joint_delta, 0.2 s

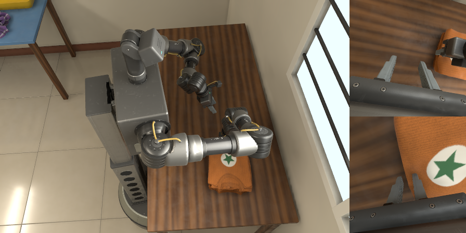R joints 82 5 -122 98 -58 -12 15, 424 -70 60, 0 0 -100, -23 -97 0, 22. L joints 52 25 -105 138 68 -109 -149, 393 98 187, 42 -16 -89, -22 -97 7, 50. Torso joints 835. Base. Camera 95 -693 1427, 6 53 -85, 98 -18 -4

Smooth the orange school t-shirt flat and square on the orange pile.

R499495501495499502501504 B500500500
